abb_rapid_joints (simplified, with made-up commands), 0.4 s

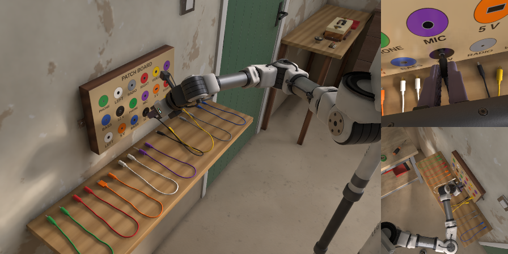R joints 60 81 -87 118 -140 81 -109, 824 -45 992, 69 -16 -70, -22 -97 0, 11. Torso joints 688. Base. Camera 417 737 1608, 26 -75 -61, -93 -36 5
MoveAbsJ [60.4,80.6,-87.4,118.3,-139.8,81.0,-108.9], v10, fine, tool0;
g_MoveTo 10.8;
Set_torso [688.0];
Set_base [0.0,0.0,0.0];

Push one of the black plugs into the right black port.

MoveAbsJ [59.5,80.9,-87.2,116.0,-139.5,79.9,-109.8], v30, fine, tool0;
g_MoveTo 0.0;
Set_base [-0.1,0.0,0.0];
